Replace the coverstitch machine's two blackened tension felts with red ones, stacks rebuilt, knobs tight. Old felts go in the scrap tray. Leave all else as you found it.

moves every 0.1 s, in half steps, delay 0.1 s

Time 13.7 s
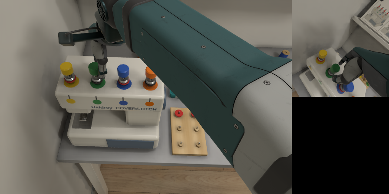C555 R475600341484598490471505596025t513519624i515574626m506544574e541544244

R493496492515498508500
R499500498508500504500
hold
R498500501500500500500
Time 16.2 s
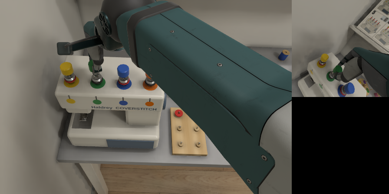C555 R474596342480598497471497596013t515526625i515563626m507544564e543543242

R518492568500510500500t501511497m500501498
R518528570500510500500t501508498i501492497m500501499
R513560546t501507498i501493498m500501500
R506576519t501506499i501494499m500500502
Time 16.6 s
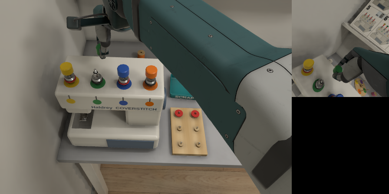C555 R478600355480598497477498597014t515525624i515563626m507545563e540546251

R503566501t501507498i501493498
R502546499t501507499
R502526499
R502512499t500506499i500494499
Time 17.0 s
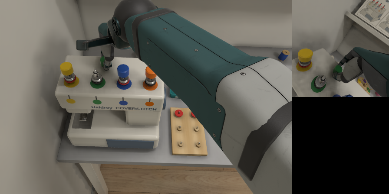C555 R478610355480598498477498597014t515525624i516563625m507545565e539547252

Rt500502500i500498500
Rt500499500i500501500
Rt500497500i500503500
Rt500495500i500505500
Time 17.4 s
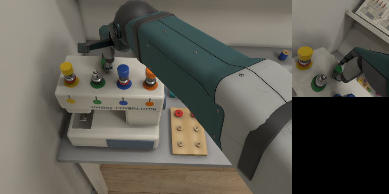C555 R478611355480598498477497597016t515524625i515565626m507545565e539547252

Rt500493500i500510500m500500502
Rt500497500i500507500m500499507
Rt500500499m500499508
Rt500502500
